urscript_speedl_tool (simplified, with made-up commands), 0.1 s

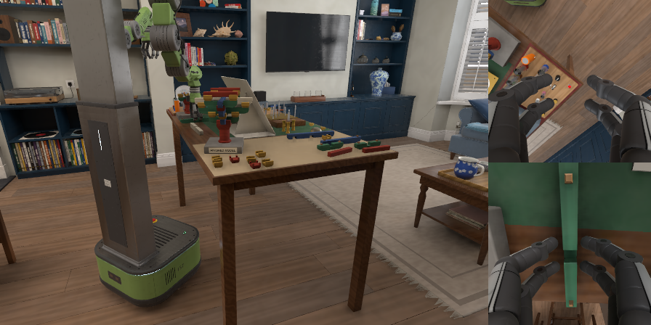R -288 313 1724, 0 100 1, 41 1 -91, 28, tips 18 -22 146, 18 22 147, -18 21 147, -18 -22 147. L -627 -42 2068, 0 100 1, -86 0 51, 43, tips 18 29 146, 18 -30 146, -18 -29 147, -18 29 146. Base. Camera 1158, 0 33 94, 100 1 0

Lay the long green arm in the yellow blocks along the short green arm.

right: speedl(in_tool([0.000, 0.000, 0.000, 0.00, 0.00, 0.00]), a=5)
right: rq_move(217)
right: set_thumb([0.000, 0.015, 0.000])
right: set_index([0.000, -0.011, 0.000])
right: set_middle([0.000, -0.011, 0.000])
right: set_ring([0.000, 0.011, 0.000])
left: speedl(in_tool([0.000, 0.000, 0.000, 0.00, 0.00, 0.00]), a=5)
left: rq_move(167)
left: set_thumb([0.000, 0.000, 0.000])
left: set_index([0.000, 0.000, 0.000])
left: set_middle([0.000, 0.000, 0.000])
left: set_ring([0.000, 0.000, 0.000])
set_base([0.000, 0.000, 0.00])
